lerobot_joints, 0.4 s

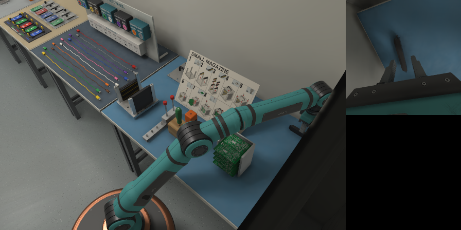R joints 34 38 52 0 90 -115, 848 -537 76, 0 0 -100, -99 16 0, 40. Base. Camera -101 -608 1142, 47 45 -76, 62 -78 -8
{"j1.pos": 34.3, "j2.pos": 37.9, "j3.pos": 52.1, "j4.pos": 0.0, "j5.pos": 89.7, "j6.pos": -114.9, "grip.pos": 36, "forward.pos": 0.0, "left.pos": 0.0, "turn_left.pos": 0.0}

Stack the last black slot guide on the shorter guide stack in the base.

{"j1.pos": 34.1, "j2.pos": 39.0, "j3.pos": 51.0, "j4.pos": 0.0, "j5.pos": 89.6, "j6.pos": -114.6, "grip.pos": 36, "forward.pos": 0.2, "left.pos": 0.0, "turn_left.pos": 0.0}
